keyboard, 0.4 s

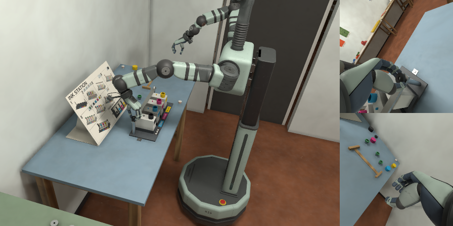R 113 853 1874, 0 100 1, -96 0 27, 30, tips 12 18 104, 18 60 105, 3 61 105, -11 61 102. L -125 925 1197, 0 100 0, -87 0 49, 20, tips 12 -23 104, 20 -57 105, 6 -56 105, -9 -36 46. Base. Camera 1864, 4 59 80, 100 -7 0

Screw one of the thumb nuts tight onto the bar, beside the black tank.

L> e10 z3 thumb 0 10 2 index 1 -6 1 middle 0 -6 2
